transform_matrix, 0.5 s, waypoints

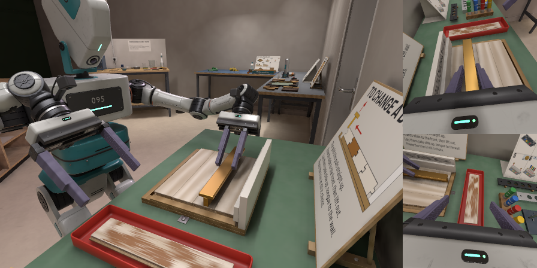R 527 -200 120, 73 16 -67, 21 -98 0, 127. L 627 98 58, 16 -75 -64, -98 -21 0, 37. Base. Camera 911 -398 368, -56 74 -36, 80 60 -1
right matrix: 0.652 0.209 0.729 0.527 0.140 -0.978 0.155 -0.200 0.745 0.001 -0.667 0.120; gripper: 0.127
left matrix: 0.133 -0.979 0.157 0.627 -0.623 -0.206 -0.755 0.098 0.771 0.002 -0.637 0.058; gripper: 0.037
base: 0.000 0.000 0.000

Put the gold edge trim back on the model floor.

left matrix: 0.133 -0.979 0.158 0.598 -0.631 -0.206 -0.748 0.092 0.764 0.000 -0.645 0.073; gripper: 0.001
